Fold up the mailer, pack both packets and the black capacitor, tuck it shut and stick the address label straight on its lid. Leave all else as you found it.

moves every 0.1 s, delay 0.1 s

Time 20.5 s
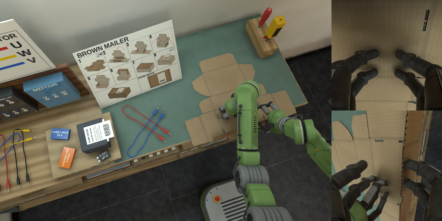C572 R606752326485586549525551418058t518462646i518537646m482537646r482462646e669712243 L576770335500600501404500471024t518520647i518480646m482478647r482521647e574717259

Ri500500501 Lt500499500m500504500r500499500
Rm500497500 Lt501497499i500499500m500505499r500498499
R500500499i500502500m500498500 L499504497t501496499r500497499
R498501503500501500500 L498511495t501496499i500501500r500497499
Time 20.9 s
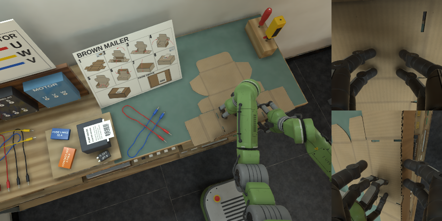C572 R606752327485586549526551418056t518462646i518535647m482536646r482462646e669712243 L576769335500600500404500471034t518526648i518475648m482477647r482524648e574717259

R496502508499501500500i500502500 L497516493t500497499i500501500
R494504516497501499500i500502500m500498500 L498516493500499501500t500497499i500502500
R493507522497501499500 Lt500497500i500504500
R492511524498500499500 Lt500496500i500505501
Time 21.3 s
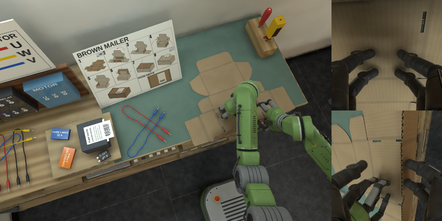C572 R605752330486587547525549417058t518462646i518537647m482537646r482462646e666712246 L575770335500600502404501471033t518523647i518474647m482478647r482521647e573717258

R493513521 L498516494i500506501
R496509512 Li500507500
R499504505500501500500 Lt500495500i500508500
Li500510500
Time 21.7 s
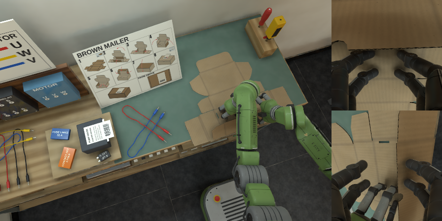C572 R602756337486588545526547416059t518462646i518538646m482537646r482462646e661713252 L575770335500600501404501471033t518523647i518474647m482478647r482521646e574717259

Rm500498501
R501497500501500500500t500504500i500496500m500495500r500504500 L498513494t501497500i500509500m500499500r500502500
R503488496502500500500t500509500i500491500m500490500r500509500 L496502495t501497499i500510499
R505478493504500501500t500512500i500488500m500488500r500512500 L492490497500501501500
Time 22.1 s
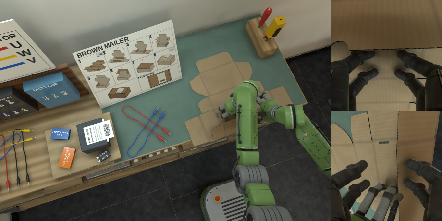C572 R602756337486588545525547415058t518463646i518537647m482538647r482463646e661713252 L575770335500600501404501471032t518522647i518474647m482478647r482521646e573717259

R507473489505500501500t500511500i500489500m500488500r500511500 L488478499502503502500i500508499m500499500
R511474488506501501500t500504499i500493498m500493498r500507499 L483472498504508504500t500502500i500499500
R517480488508502500500t500506498i500490497m500490497r500509498 L472479492508517508500t499503500i500495500
R524488490510503500500t500507499i500490498m500490498r500510498 L459487488511526512500i500494500
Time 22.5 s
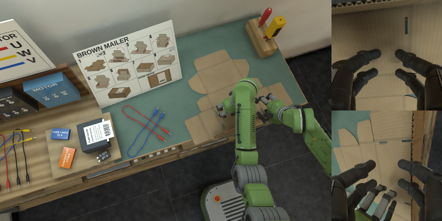C572 R605748335485586549525551418034t518476646i518525647m482527647r482475646e665712247 L572764335499600502404500474020t519520646i518483646m482477647r482523647e572717257

R531495493512504499500t500500501i500501501m500500501r500499501 L450492484514532515500
R537500495513505499500i500505502 L448493483514533517500
R540503495514505498500t500497501i500505502m500504502r500495502e528506467 L456496483513530518500e497509473
R541504495515505498500 L467497482511527520500
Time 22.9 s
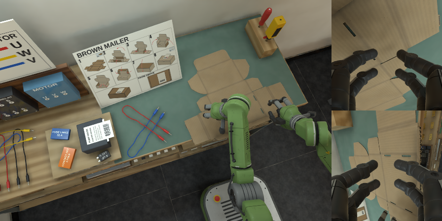C572 R618743332489576564520564426027t518478646i518521646m482521646r482479646e675712236 L551759330485596524403481516029t518523646i518477646m482477647r482523647e570723242

R543505495516506499500 L476501477512526526500
R542506494516506499500 L482502471512526532500
R539509492515505499500 L489504466512526537500
R534514490513504499500 L494504462512524538500
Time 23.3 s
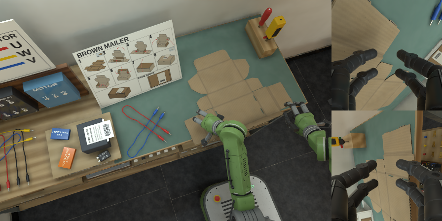C572 R635745331495561579517578440029t518477646i518523647m482523647r482477647e686713221 L539758322467582547428446544029t518523646i518477646m482477647r482523647e572728219

R527521488511503500500 L498506461512521534500
R520526487510502501500 L501507461511516527500
R514531487508501502500 L506509461509510518500
R510534488507501502500 L510511461508506511500
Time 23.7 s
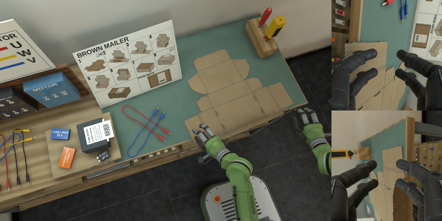C572 R647752326498548588514587453029t518477646i518523647m482523647r482477647e693711210 L537759307452553570476416548030t518523646i518477646m482477647r482523647e576726187

R507535491505500501500 L511515462507503506500
R504534495 L510523467505501503500
R502533498e499516503 L506533479503500501500e493493486
R500527499e499511502 L502535492502500500500e495503501
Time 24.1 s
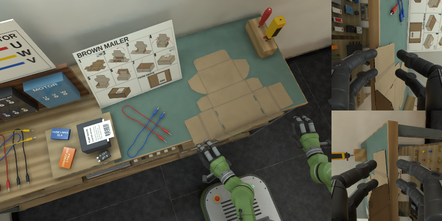C572 R650766322498541591513591460029t518477646i518523647m482523647r482477647e695714208 L541764291451542577488410541030t518523646i518477646m482477647r482523647e575719169

R500515501e499507503 L501523499e498504504
hold
R500501501
hold
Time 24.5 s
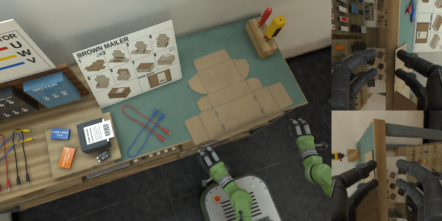C572 R650773322498541591513591460029t518477646i518523647m482523647r482477647e695717209 L542774289451540578488409540030t518523646i518477646m482477647r482523647e573719169

hold
hold
hold
L500501502
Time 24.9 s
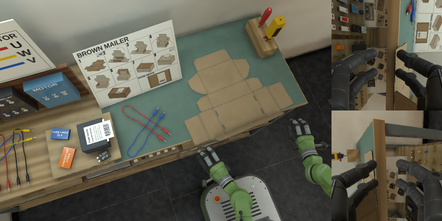C572 R650773322498541591513591459029t518477646i518523647m482523647r482477647e695717209 L542774289451540578488409540030t518523646i518477646m482477647r482523647e573719169

L500501502
R500500501
hold
hold
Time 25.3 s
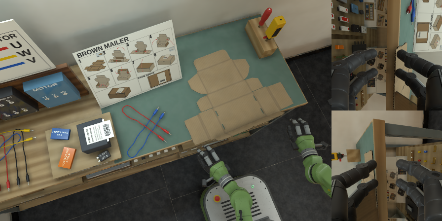C572 R650773322498541591512590459029t518477646i518523647m482523647r482477647e694718209 L542774290451540577488409540030t518523646i518477646m482477647r482523647e573720170

R499500500 L500500503
R498500502 L499499514500497500500
R497500504501499500500 L497498527500494500500
R498500504 L497498534499493500500
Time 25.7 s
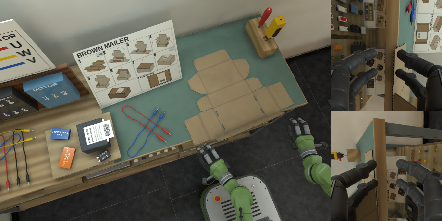C572 R650773323498541591512591460029t518477646i518523647m482523647r482477647e694718209 L542774293449540576487409539030t518523646i518477646m482477647r482523647e573721172

L497498533499493500500
L498498521
L500499507
hold
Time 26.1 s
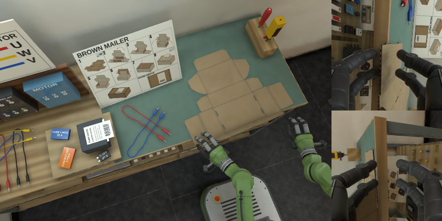C572 R649773324497541591513591460029t518477646i518523647m482523647r482477647e694718209 L540773304444541572484409539030t518523646i518477646m482477646r482523647e571727185

Lt500498500i500502500m500503500r500497500
Lt500496500i500504500m500505500r500495500
Lm500505500
Lt500496500i500504500m500505500r500495500
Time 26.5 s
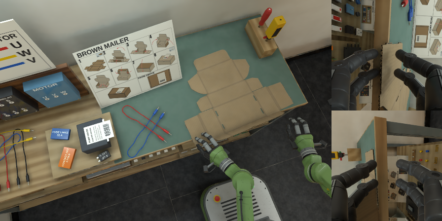C572 R649773323497540591513591460029t518477646i518523647m482523647r482477647e694718209 L540773303444541572484409539024t518520646i518479646m482480647r482520647e571727185

Lt500496500i500504500m500505500r500495500
Lt500496500i500504500m500506500r500495500
Lt500496500i500504500m500506499r500495500
Lt500496500i500504500m500507499r500495500
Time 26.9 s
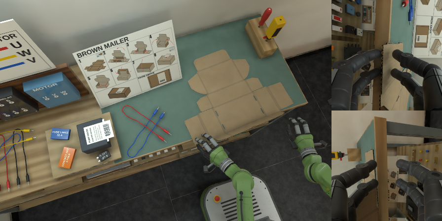C572 R649773323497540591513591460029t518477646i518523647m482523647r482477647e694718209 L541773303444541572484409539015t518515646i518484646m482482648r482514647e571726184

Lt500496500i500504500m500508499r500495500
Lt500496500i500504500r500495500
Lt500496501i500504501m500509499r500500499
Lt500496500i500502500m500509498r500500499
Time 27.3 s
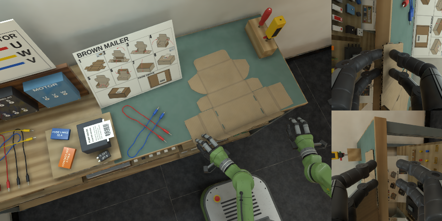C572 R649773323497540591513591460029t518477646i518523647m482523647r482477647e694718209 L541773303444541572484409539006t518510646i518488647m482483648r482511647e571726184

Lt500496500i500499500m500510498
Lt500496500m500511498
Lt501500500
Lm500512498
Lt500493496i500510496m500516493r500491496
